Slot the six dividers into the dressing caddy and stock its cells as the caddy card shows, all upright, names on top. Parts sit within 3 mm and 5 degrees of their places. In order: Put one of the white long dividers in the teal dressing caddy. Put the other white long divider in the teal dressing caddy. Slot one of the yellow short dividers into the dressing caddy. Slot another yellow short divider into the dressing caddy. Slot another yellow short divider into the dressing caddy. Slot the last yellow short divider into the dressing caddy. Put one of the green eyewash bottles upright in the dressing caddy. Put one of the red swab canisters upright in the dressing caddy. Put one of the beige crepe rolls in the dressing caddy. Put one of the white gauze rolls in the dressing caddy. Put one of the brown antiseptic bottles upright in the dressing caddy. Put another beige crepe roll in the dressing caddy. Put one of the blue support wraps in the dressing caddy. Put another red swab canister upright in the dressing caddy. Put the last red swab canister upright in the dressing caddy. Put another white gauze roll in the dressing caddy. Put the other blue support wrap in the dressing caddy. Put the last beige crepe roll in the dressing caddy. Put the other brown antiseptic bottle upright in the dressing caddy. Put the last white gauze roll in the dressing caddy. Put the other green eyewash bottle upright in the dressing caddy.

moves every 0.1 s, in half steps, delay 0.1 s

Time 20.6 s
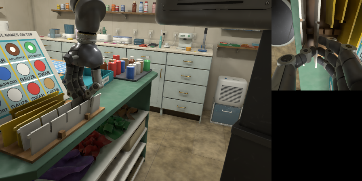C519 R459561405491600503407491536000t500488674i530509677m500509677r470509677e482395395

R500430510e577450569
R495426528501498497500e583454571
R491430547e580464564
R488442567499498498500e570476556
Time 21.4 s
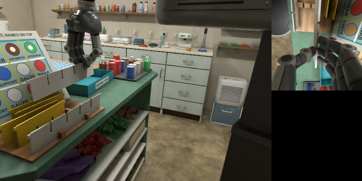C519 R455537429493600504406492533000t500488674i530509677m500509677r470509677e509382419

R478492602500498500500
R481494603500496500500
R481496603
R480494604502498499500
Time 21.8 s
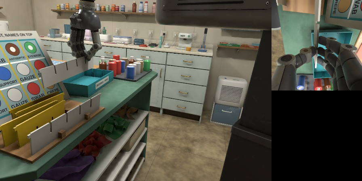C519 R451535452494600503405493531000t500488674i530509677m500509677r470509677e515388432

R481494603502498499500
R480494601502498499500
R481494603502498499500
R478494602
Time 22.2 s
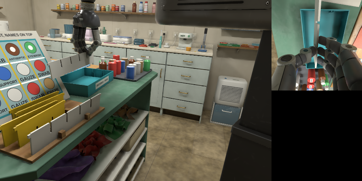C519 R446534475495600504405494530000t500488674i530509677m500509677r470509677e516397442

R480496601501498502500
R480500601503496501500e496558537
R482508600502496499500
R483522592
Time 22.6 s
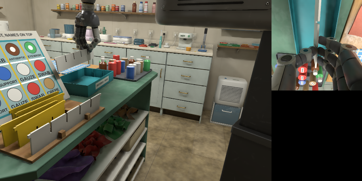C519 R442534498496600504404495527000t500488674i530509677m500509677r470509677e515409450

R487536572
R491542547503498501500
R493540525
R496530508
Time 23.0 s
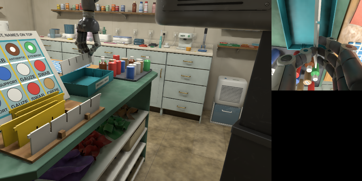C519 R440542512496600504404495526000t500488674i530509677m500509677r470509677e511424455

R499514503
hold
hold
hold
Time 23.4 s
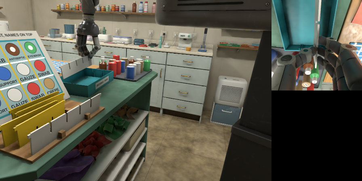C519 R439545513496600505404495526000t500488674i530509677m500509677r470509677e510428456

R499508498
R499516498498498501500
R499520498
R500516500
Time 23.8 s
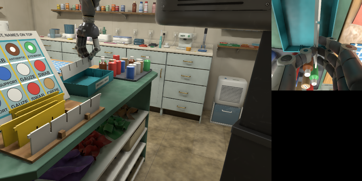C519 R439547513496600504403495525000t500488674i530509677m500509677r470509677e510429456

R501516497
R502514499
R498508501
R497502502
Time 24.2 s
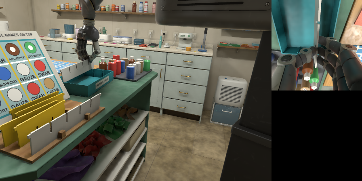C519 R439550512496600504403495525000t500488674i530509677m500509677r470509677e509431457

R493500500
R493500500
R491500501
R494502502
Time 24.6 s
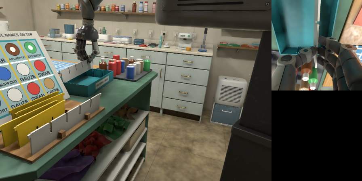C519 R438551513495600504403495525000t500488674i530509677m500509677r470509677e508433457

R499502496
R506500491
R510502493501500502500
R511508495501500504500
